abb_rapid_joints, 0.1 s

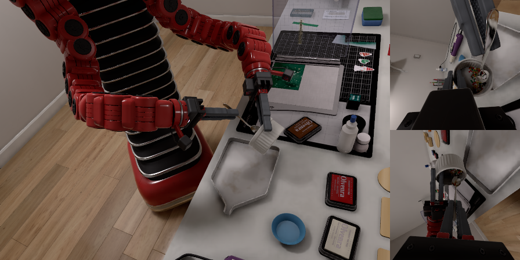R joints -34 12 20 18 -91 27 56, 581 202 129, 2 89 -46, -40 -42 -81, 7. L joints 19 4 21 28 79 -17 -103, 666 253 128, 88 -35 -32, -39 -15 -91, 9. Torso joints 605. Camera 1073 23 646, -68 10 -72, 34 92 -19
T_ROB_R: MoveAbsJ [-33.8,12.5,19.9,18.4,-90.9,27.4,55.6], vmax, fine, tool0;
T_ROB_R: g_MoveTo 6.8;
T_ROB_L: MoveAbsJ [19.0,4.0,21.3,27.6,79.2,-17.0,-103.3], vmax, fine, tool0;
T_ROB_L: g_MoveTo 9.0;
Set_torso [604.9];

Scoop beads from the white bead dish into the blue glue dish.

T_ROB_R: MoveAbsJ [-36.2,15.3,19.5,14.7,-93.3,29.2,54.0], vmax, fine, tool0;
T_ROB_R: g_MoveTo 0.3;
T_ROB_L: MoveAbsJ [19.2,4.0,21.3,27.6,79.3,-17.0,-103.4], vmax, fine, tool0;
T_ROB_L: g_MoveTo 0.0;
